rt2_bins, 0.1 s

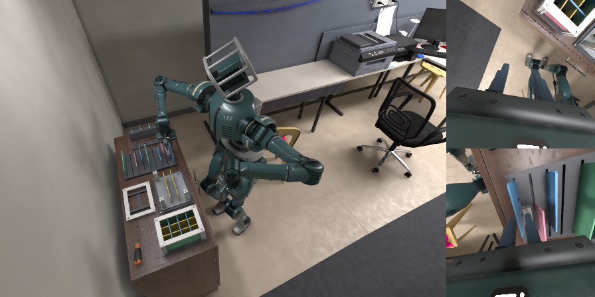R 306 -278 901, 0 0 -100, 94 -33 0, 18. L 349 330 1078, 0 0 -100, 0 -100 0, 44. Base. Camera 741 727 1975, -46 -52 -72, -75 67 -1

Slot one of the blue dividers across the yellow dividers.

0 127 129 124 128 128 128 213 128 128 128 128 128 128 154 128 128 128
